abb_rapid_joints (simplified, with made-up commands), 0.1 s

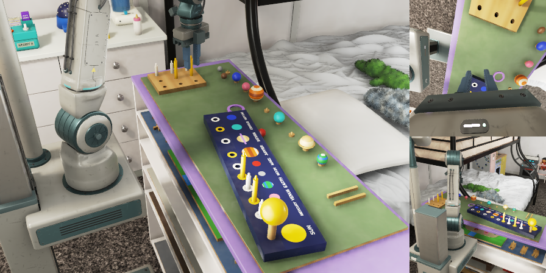R joints -21 9 6 107 -1 64 97, 445 188 177, -1 0 -100, 94 35 -1, 29. Torso joints 543. Base. Camera -49 -999 754, 34 76 -56, 91 -42 -1
MoveAbsJ [-21.0,9.4,5.7,106.7,-0.9,64.4,96.6], v10, fine, tool0;
g_MoveTo 28.8;
Set_torso [542.7];
Set_base [0.0,0.0,0.0];

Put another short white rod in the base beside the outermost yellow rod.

MoveAbsJ [-25.3,14.3,8.2,100.9,-2.0,65.4,100.3], v400, fine, tool0;
Set_base [-0.1,0.0,0.0];
